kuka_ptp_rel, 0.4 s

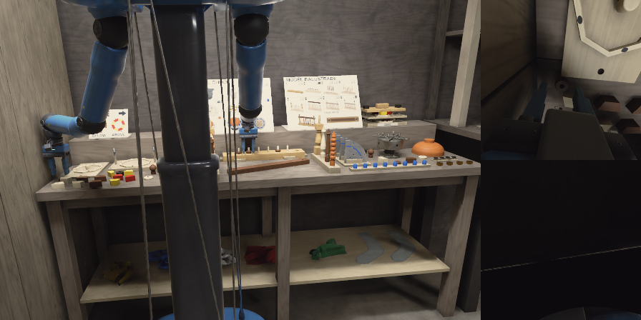R joints 5 33 55 0 -88 -5, 626 -258 46, 1 1 -100, 1 -100 -1, 41. L joints 49 28 64 0 -92 -53, 423 611 44, 0 0 -100, -8 -100 0, 47. Torso joints 792. Base. Camera -1051 -72 478, 96 -8 -27, -9 -100 -3

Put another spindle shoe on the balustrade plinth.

R: GRIP(40.8)
L: PTP_REL {A1 -0.20, A2 -0.30, A3 -0.07, A4 0.00, A5 0.37, A6 0.20}
